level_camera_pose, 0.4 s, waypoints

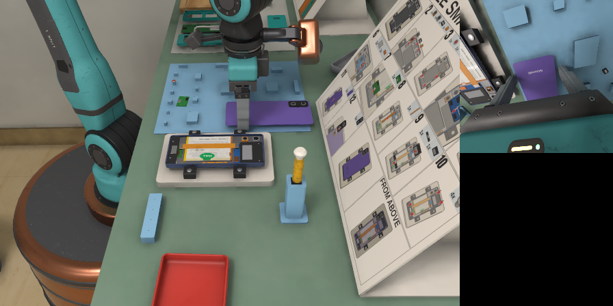R 8 481 675, -1 100 1, 2 -1 100, 86. Camera 1364, -2 66 75, 100 3 0
R502620419499600501502499600086

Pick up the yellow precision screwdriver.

R504611414499600500484499599086
